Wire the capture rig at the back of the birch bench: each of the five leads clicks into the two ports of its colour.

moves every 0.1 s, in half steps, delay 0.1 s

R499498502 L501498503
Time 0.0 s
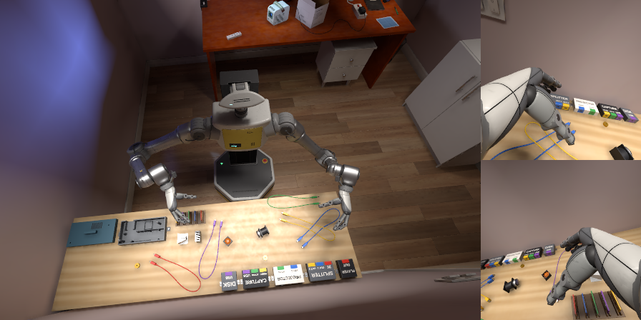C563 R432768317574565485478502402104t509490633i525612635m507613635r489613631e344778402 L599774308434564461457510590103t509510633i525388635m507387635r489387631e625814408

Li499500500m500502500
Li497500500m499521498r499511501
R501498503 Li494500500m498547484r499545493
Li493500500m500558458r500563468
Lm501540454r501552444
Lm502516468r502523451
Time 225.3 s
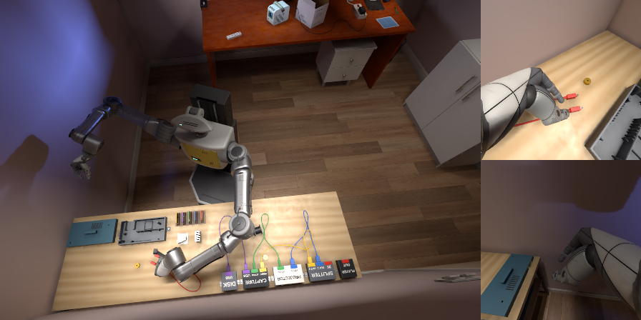C563 R278775362496582443400500507012t515531634i516571636m507547580r489544571e298758472 L384819261456578545533467589007t516466634i516432635m507453580r489456571e495760295

L498516499
L500504500
L501500503500500500500
L504500502
hold
hold
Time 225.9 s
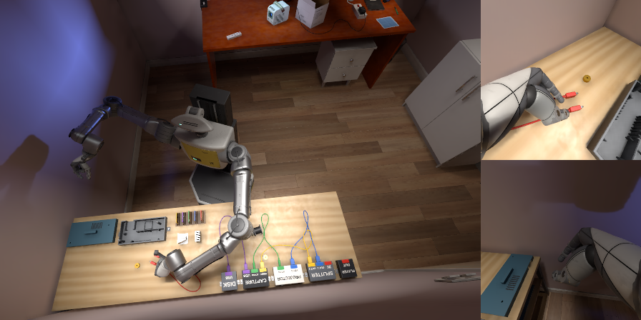C563 R278775362496582443400500507012t515531634i516571636m507547580r489544571e298758472 L383822261457577546536468588007t516466634i516432635m507453580r489456571e494764294

hold
L491502504
L478506506497500501500
L470510509
L468512508497500501500
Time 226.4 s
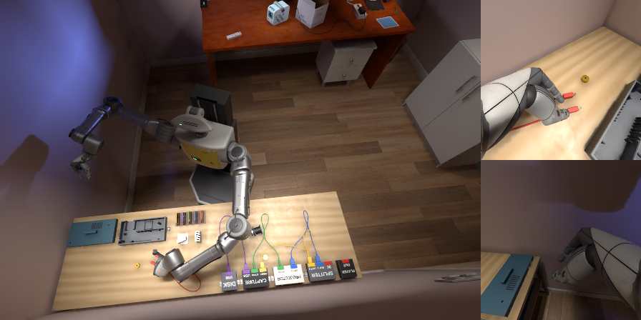C563 R278775362496582443400500507012t515531634i516571636m507547580r489544571e298758472 L380823261457578546536468588007t516466634i516432635m507453580r489456571e492765294

L476514507
L486516504
L495518502
L501518503
L505512507
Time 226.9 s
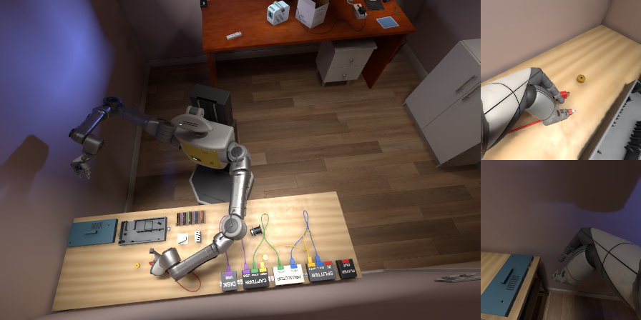C563 R278775362496582443400500507012t515531634i516571636m507547580r489544571e298758472 L375828262456578545536469588005t516466634i517435635m507453580r489456571e486767294

L508510514
L509508516500500500500i499494502
L510508519i499494501
L509510516i499493501e504494500
L507510513500500500500i499493501
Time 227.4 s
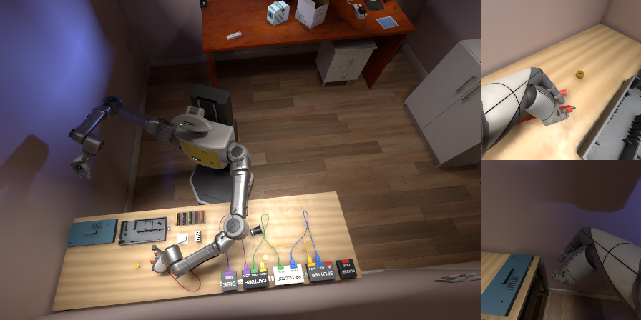C563 R278775362496582443400500507012t515531634i516571636m507547580r489544571e298758472 L376829266456578544536470588005t516467634i517436635m507453580r489456571e489766294

L506510510497500501500i498492502
L506508510491500504500i498492502
L508502511483500506500t500499500
L508504514475500509500i499498500
L508506514471500511500
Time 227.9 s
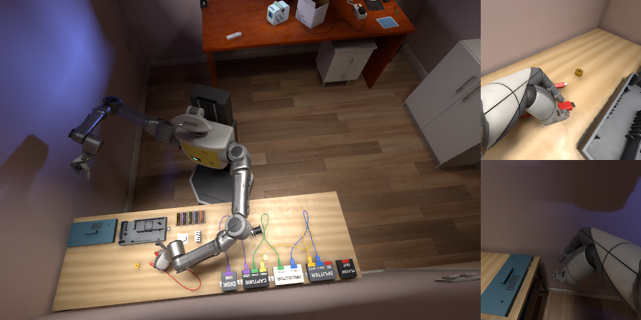C563 R278775362496582443400500507012t515531634i516571636m507547580r489544571e298758472 L377830268453580536537480591008t516467634i516430636m507453580r489456571e491763294

L507506513471500511500
L506504510483500506500i500501500
hold
L503502504498500499500i500502500
Li500503499
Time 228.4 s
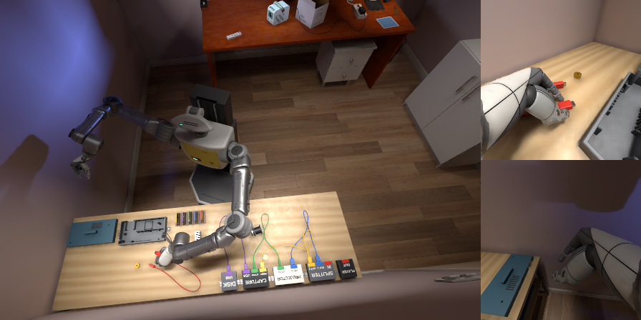C563 R278775362496582443400500507012t515531634i516571636m507547580r489544571e298758472 L378831269447582523537498593008t516466634i516429636m507453580r489456571e492754295

Li500504499
hold
Li500503499
Lt500496499i500506498
Lt501487496i502514496m500500497r500500498
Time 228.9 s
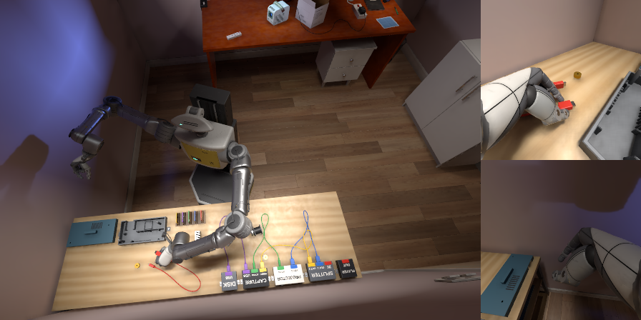C563 R278775362496582443400500507012t515531634i516571636m507547580r489544571e298758472 L378831269447582522538499593007t516466634i516431635m507453580r489456571e492754295

L502500501t502478492i504522492r500500497
Lt502474491i504524491m500500496r500500497
L502498501t502475491m500500496r500500497
L502494501t502478492i504521492r500500497
L502486501t502480493i504519493m500500497r500500497
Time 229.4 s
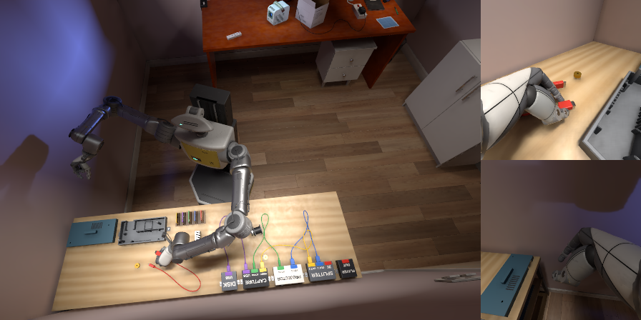C563 R278775362496582443400500507012t515531634i516571636m507547580r489544571e298758472 L378832269448582523538498593005t516464634i517433635m507453575r489456567e491754295

L502470501t501488496i502512496m500500497r500499497
L503454504t501489497i501510497m500500497r500499497
L504434502501498503500t501489497m500500497r500499497e505464507
L503416504503494504500t501489497i501510497m500500497r500499497
L503394504504492509500t501489497m500499497
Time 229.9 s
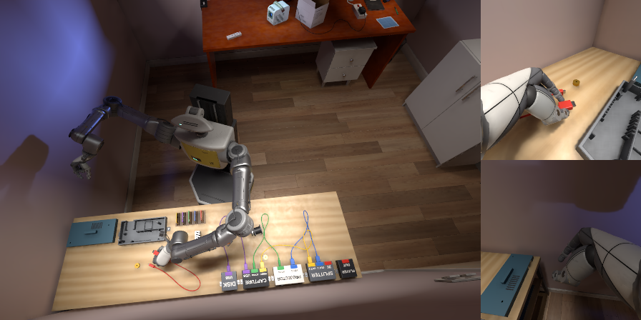C563 R278775362496582443400500507012t515531634i516571636m507547580r489544571e298758472 L378820269446581522536498593006t516465634i517433635m507453570r489455562e493748297

L504380502505490516500
L506374501506488519500
L506374501506486519500
L506374501505486521500e525452521
L509376500505486521500e524454522
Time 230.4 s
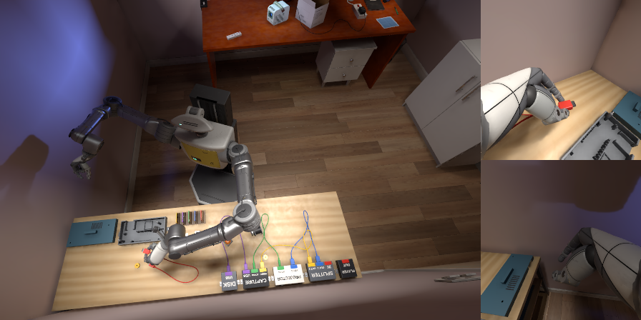C563 R278775362496582443400500507012t515531634i516571636m507547580r489544571e298758472 L378791269434573519527499596006t516465634i517433635m507452568r489454561e501736301

L510376499505484523500e524458522
L511378497504484525500e522462521
L514378496503484524500e520462522
L515378494503484524500e517464523
L515378494503484524500
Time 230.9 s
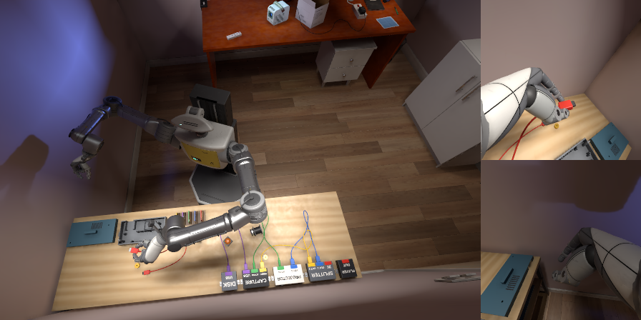C563 R278775362496582443400500507012t515531634i516571636m507547580r489544571e298758472 L380754267417555510511499599006t516465634i517433635m507452568r489454561e508723308

L516378493501482523500t502488496m500499500r500499499
L516378493498482524500
L516378493498482524500
L516378493498482520500t502489497e495462525
L516376491499484513500e487458527
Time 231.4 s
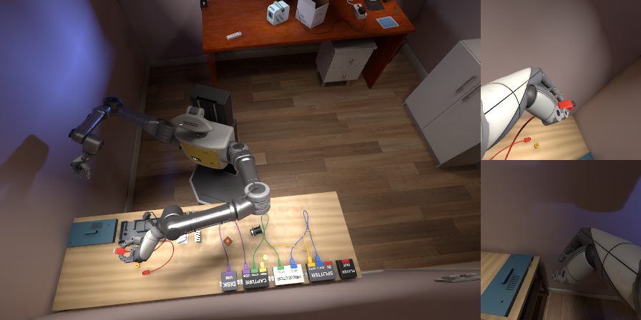C563 R278775362496582443400500507012t515531634i516571636m507547580r489544571e298758472 L383724265407537498497499600006t516465634i517432635m507451568r489453560e512714314

L515374494498484508500t502488497i501512497
L514374492498484504500t502489497i501510497
L514372492499484502500t502486496i502513496
L513372493500484500500t502488496i502512496
L515370494500484500500t502485495i502514495
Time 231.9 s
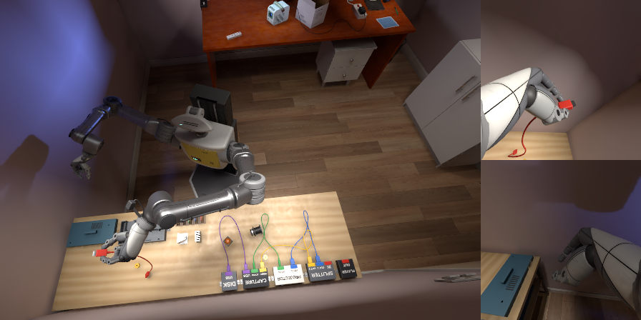C563 R278775362496582443400500507012t515531634i516571636m507547580r489544571e298758472 L386687261407531482481499598006t516465634i517433635m507451568r489453560e506703321

L515372494499486502500t503482494i503517494
L513388493497488501500t503480493i503519494
L511406492497490501500t503477492i504521493
L510428494t503475490i504523491
L508448498499496502500t503475491i504524491
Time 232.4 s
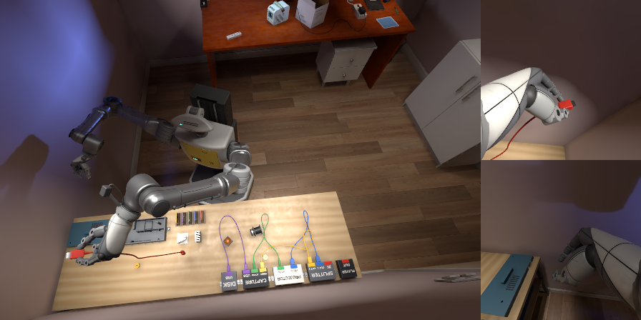C563 R278775362496582443400500507012t515531634i516571636m507547580r489544571e298758472 L389657259409532473471500596006t516464634i518433635m507451568r489453560e491695328

L508468498499496502500t503476491
L504480500t503476491
Lt503476491
L504496502t504476491
Lt504476491
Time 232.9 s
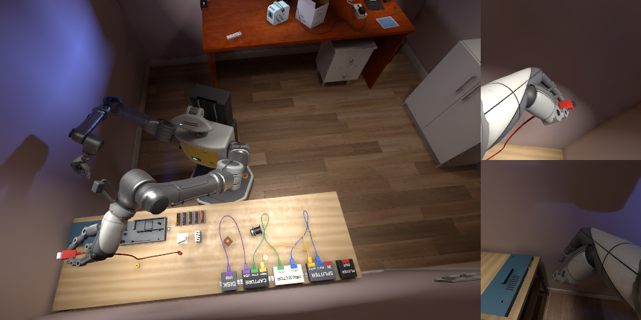C563 R278775362496582443400500507012t515531634i516571636m507547580r489544571e298758472 L389651258410531471470500595005t516464634i518433635m507451568r489453560e485693330

hold
hold
hold
hold
hold
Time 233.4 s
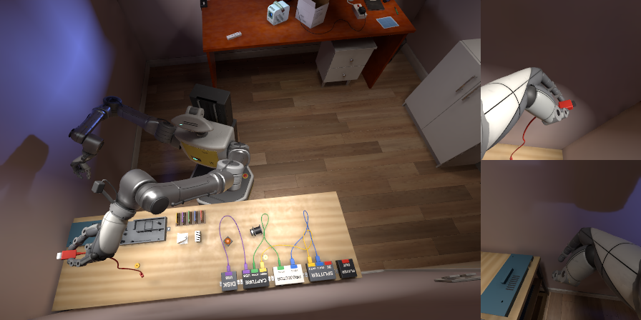C563 R278775362496582443400500507012t515531634i516571636m507547580r489544571e298758472 L390651258409531471469500595005t516464634i518433635m507451568r489453560e485693330

hold
hold
hold
hold
hold
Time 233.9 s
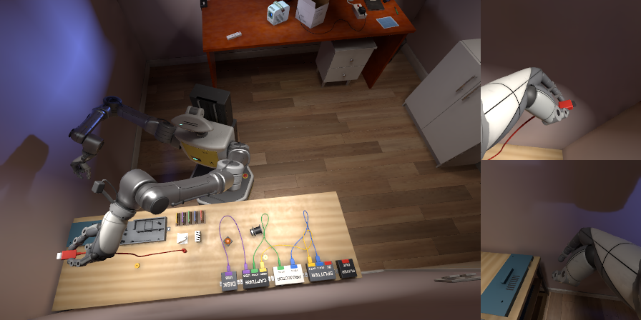C563 R278775362496582443400500507012t515531634i516571636m507547580r489544571e298758472 L390651258409531471469500595005t516464634i518433635m507451568r489453560e485693330

hold
hold
hold
hold
hold
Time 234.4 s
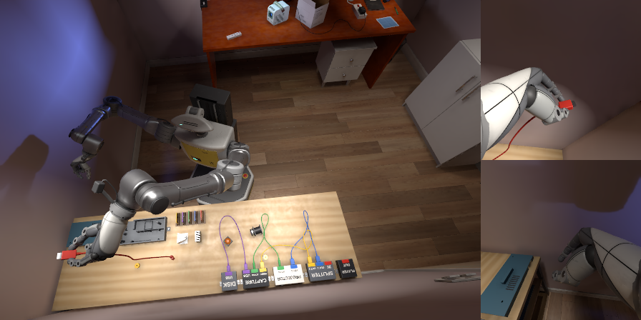C563 R278775362496582443400500507012t515531634i516571636m507547580r489544571e298758472 L390651258409531471469500595005t516464634i518433635m507451568r489453560e485693330

hold
hold
hold
hold
Lt506475491i503523491
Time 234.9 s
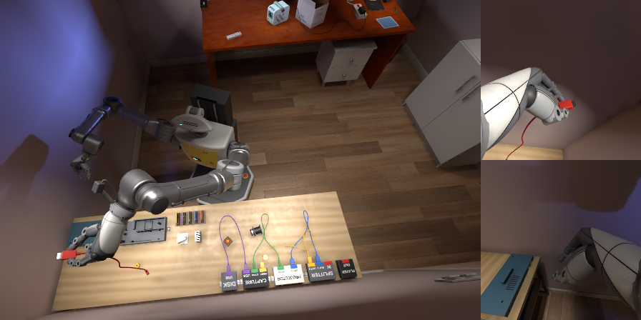C563 R278775362496582443400500507012t515531634i516571636m507547580r489544571e298758472 L390651258409531471469500595005t516464634i518433635m507451568r489453560e485693330

hold
hold
hold
Lt506476490
Lt506476490
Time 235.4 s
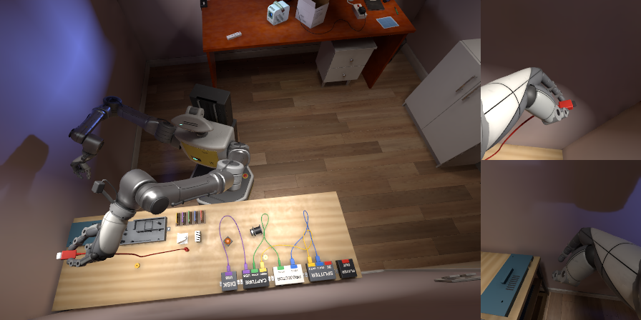C563 R278775362496582443400500507012t515531634i516571636m507547580r489544571e298758472 L390651258409531471469500595005t516464634i519433636m507451568r489453560e485693330

Lt507476490
Lt507476491
Lt507476491i502524490
Lt507476491
Lt507476491
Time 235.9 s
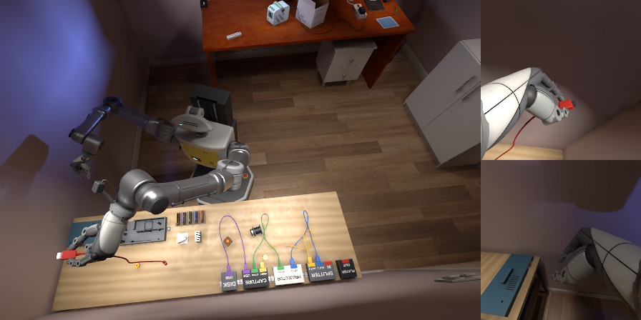C563 R278775362496582443400500507012t515531634i516571636m507547580r489544571e298758472 L390651258409531471469500595005t516464634i518433635m507451568r489453560e485693330

Lt507476491
Lt507476491
Lt507476491
Lt508476491i503523491
Lt508475491
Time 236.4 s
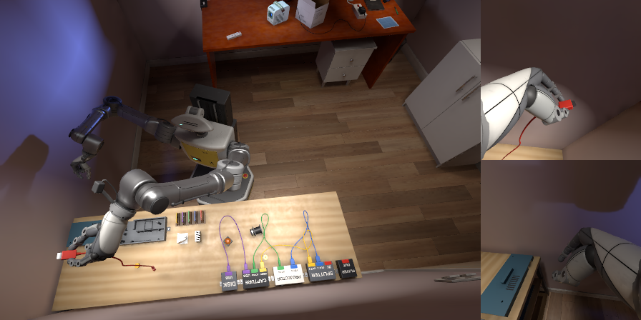C563 R278775362496582443400500507012t515531634i516571636m507547580r489544571e298758472 L390651258409531471469500595005t516464634i518433635m507451568r489453560e485693330

Lt508476491
Lt508476491
Lt508476491
Lt508476491
Lt508475490
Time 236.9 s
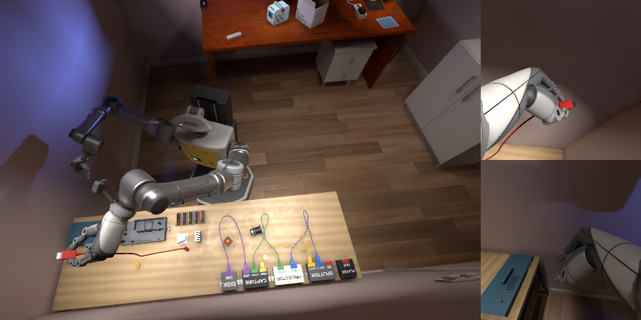C563 R278775362496582443400500507012t515531634i516571636m507547580r489544571e298758472 L390651258409531471469500595005t516464634i519433635m507451568r489453560e485693330

Lt508475490 B499502502
Lt508476491 B498503505
Lt509476491 B497504507
Lt509476490 B496505509
Lt509475490 B496506510
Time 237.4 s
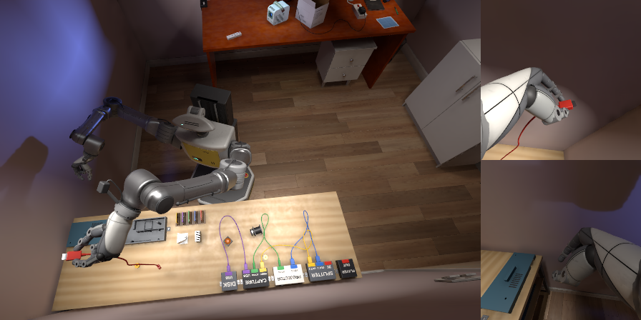C563 R280775360497582443400500505012t515531634i516571636m507547580r489544571e299758471 L393651258410531470468500595005t516464634i519433635m507451568r489453560e487693331

Lt509479492i501520492 B495507512
Lt507487496i499513496m500500499 B495508513
Lt506490497i500510497 B494509515
Lt506490497 B493510517
Lt506490497 B492510518
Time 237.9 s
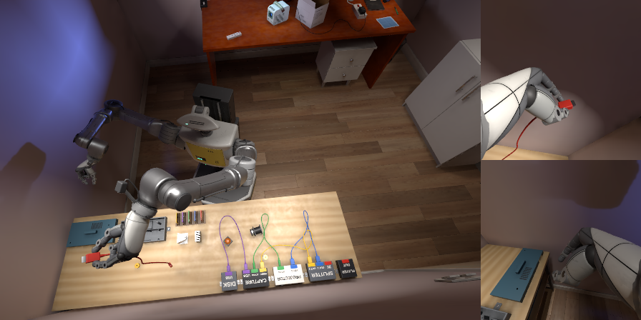C563 R289775353500582443400500500012t515531634i516571636m507547580r489544571e301758465 L407651257412531465463500593006t516464634i516432635m507451567r489453560e496693335

Lt506490497 B492511519
Lt506490497 B492512520
Lt506490497 B491513521
Lt506490497 B491513522
Lt506489497 B491513523
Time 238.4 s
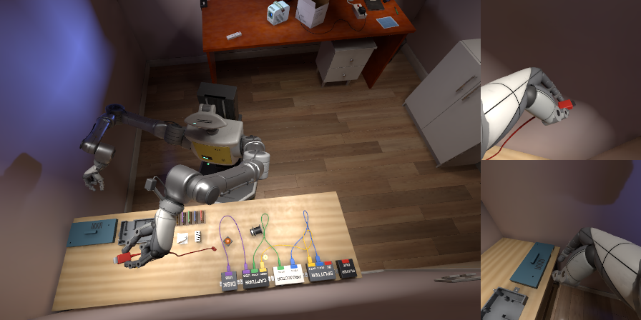C563 R303775344504582443400500493012t515531634i516571636m507547580r489544571e307758457 L428651257414531459456500590006t516464634i516432635m507451567r489453560e510693341

Lt506489497 B490513524
Lt506490497 B490513524
L503498504t506490498 B490514524
Lt506490498 B490514523
Lt506489497 B490514523
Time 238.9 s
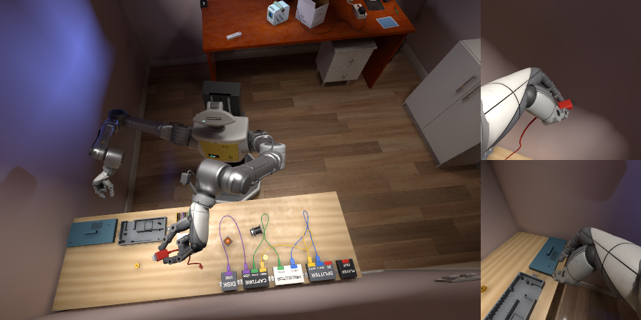C563 R320775335509582444401500484012t515531634i516571636m507547580r489544571e313758448 L452651259418531451449500586006t516465634i516432635m507451567r489453560e527693350

Lt506489497 B490514524
Lt506489497 B490514523
Lt506489497 B491513522
Lt506489497 B491512522
Lt506489497 B491512521
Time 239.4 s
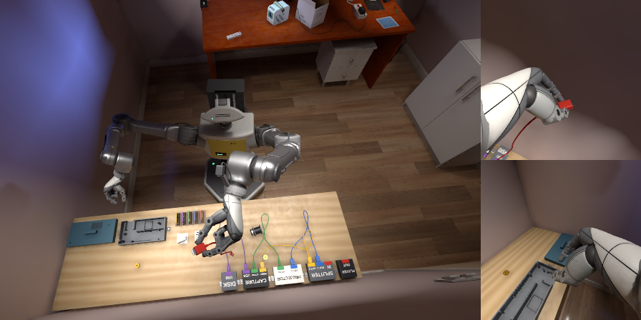C563 R337774328514582445403500475012t515531634i516571636m507547580r489544571e321758439 L475651263423531444441500581006t516464634i516432635m507451567r489453560e542693360

Lt505489497 B492512520
Lt505489497 B493511518
Lt505489497 B493510517
Lt505489497 B493509516
Lt505489497 B494508515
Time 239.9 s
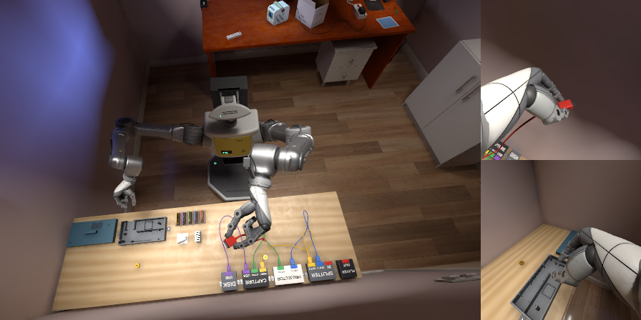C563 R351775322518582446405500469012t515531634i516571636m507547580r489544571e328758432 L494651268427531439436500577006t516464634i516432635m507451567r489453560e554693370

Lt505489497 B495507513
Lt505489497 B495507511
Lt505489497 B496506509
Lt505489497 B497504508
Lt505489497 B498503506
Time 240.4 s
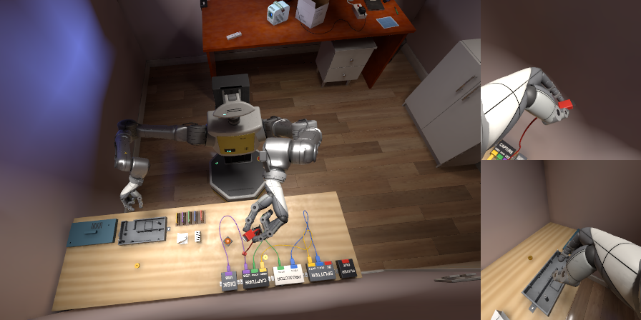C563 R360774320520582447406500465012t515531634i516571636m507547580r489544571e332758428 L505651272430531436433500574006t516464634i516432635m507451567r489453560e561693376

Lt505489497 B498502504
Lt505489497
Lt505489497
Lt505489497
Lt505489497
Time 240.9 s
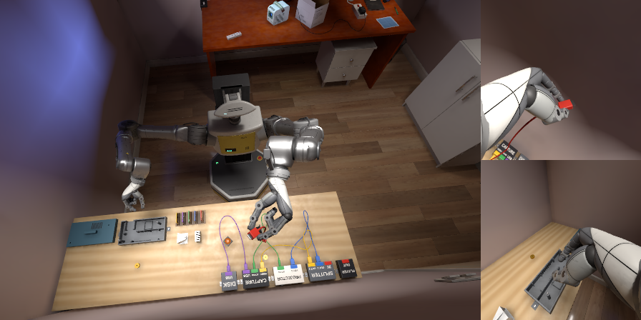C563 R362775319521582447407500464012t515531634i516571636m507547580r489544571e333758427 L507651273430531435432500573006t516464634i516432635m507451567r489453560e563693378

Lt505489497
Lt505489497
Lt505489497
Lt505489497
Lt505489497
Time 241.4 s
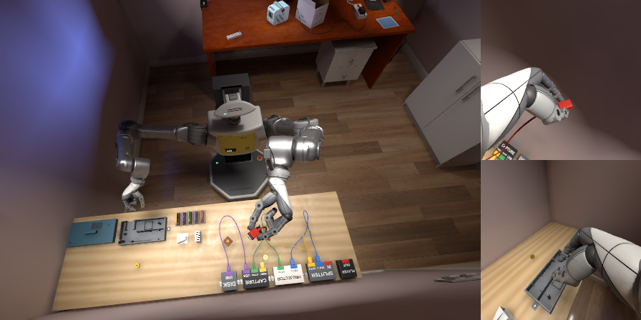C563 R362775319521582447407500464012t515531634i516571636m507547580r489544571e333758427 L507651273430531435432500573006t516464634i516432635m507451567r489453560e563693378

Lt505489497
Lt505489497
Lt505489497
Lt505489497
Lt505489497
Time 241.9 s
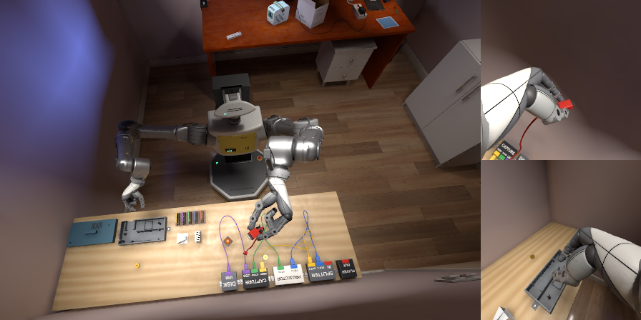C563 R362775319521582447407500464012t515531634i516571636m507547580r489544571e333758427 L507651273430531435432500573006t516464634i516432635m507451567r489453560e563693378

Lt505490497
Lt505490497
Lt505489497
Lt505489497
Lt505489497
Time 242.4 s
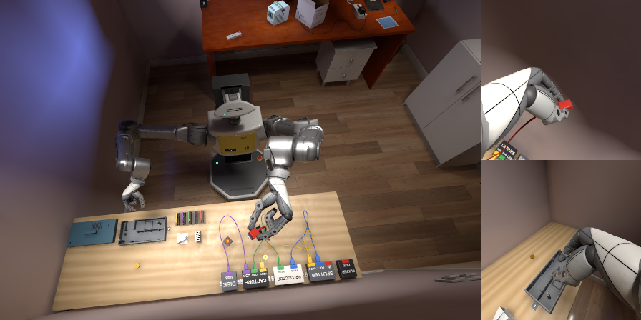C563 R362775319521582447407500464012t515531634i516571636m507547580r489544571e333758427 L507651273430531435432500573006t516464634i516432635m507451567r489453560e563693378

Lt505489497
Lt505489497
Lt505489497
Lt505489497
Lt505489497
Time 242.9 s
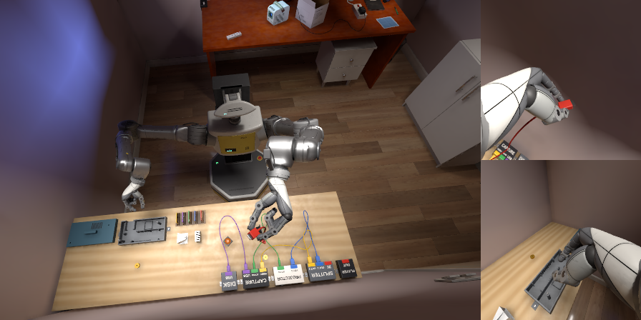C563 R362775319521582447407500464012t515531634i516571636m507547580r489544571e333758427 L507651273430531435432500573006t516464634i516432635m507451567r489453560e563693378

Lt505490497
Lt505490497
Lt505489497
Lt505489497
Lt505489497
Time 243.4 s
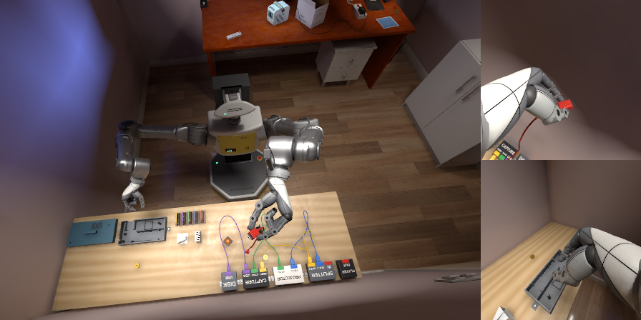C563 R362775319521582447407500464012t515531634i516571636m507547580r489544571e333758427 L507651273430531435432500573006t516464634i516432635m507451567r489453560e563693378

Lt505490497
Lt505490497
Lt505489497
Lt505489497
Lt505490497
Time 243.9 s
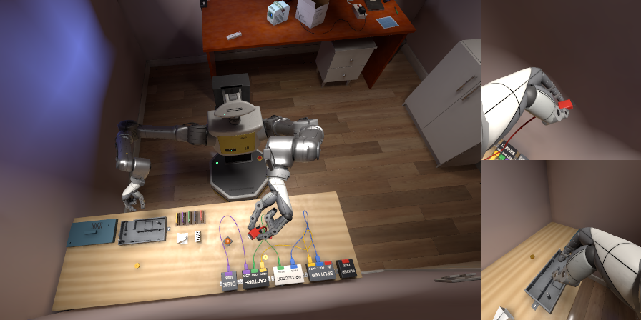C563 R362775319521582447407500464012t515531634i516571636m507547580r489544571e333758427 L507651273430531435432500573006t516464634i516432635m507451567r489453560e563693378

Lt505490497
Lt505490497
Lt505489497
L513498505500498500500t505489497
L529498505500496500500t505490497
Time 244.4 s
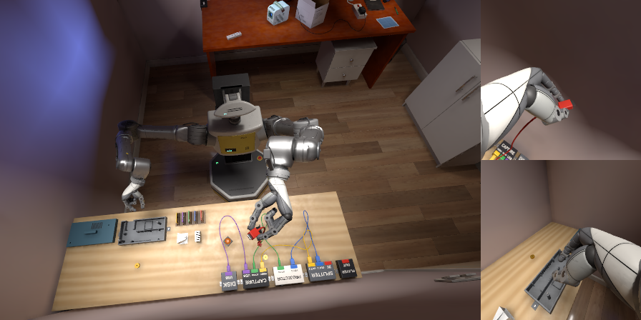C563 R362775319521582447407500464012t515531634i516571636m507547580r489544571e333758427 L507651273430531435432500573006t516464634i516432635m507451567r489453560e563693378

L557498508500492500500t505490497
L584498510500488500500t505490497
L605498512500484500500t505490497
L616500513500478500500t505490498
L618500514500472500500t505490498
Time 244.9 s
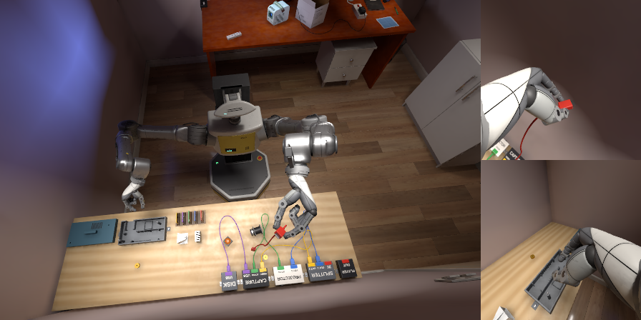C563 R362775319521582447407500464012t515531634i516571636m507547580r489544571e333758427 L527651274438531428424500565006t516465634i516432635m507451567r489453560e572693382

L616498513500468500500t505487496i502514496
L615498511500464500500t505484495i502516495
L615498511500464500500t506482494i503518494
L615498511500462500500t506480493i504521493
L615500511502462501500t506477491i504523491
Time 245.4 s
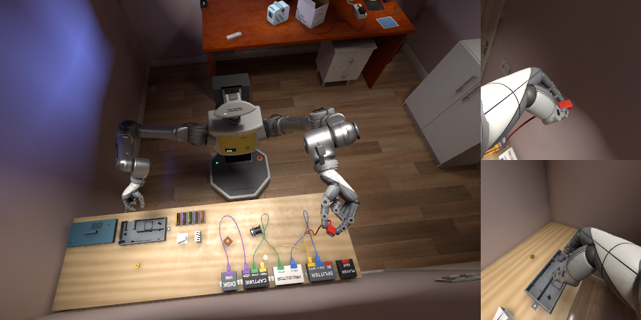C563 R362775319521582447407500464012t515531634i516571636m507547580r489544571e333758427 L559651276462530413408500540006t516464634i516432635m507451567r489453560e582692390

L612498512502462501500t506476491i504524490
L609498510501464498500t506476491
L601500508501466498500t506476491
L595500506500466500500
L586506511500468500500
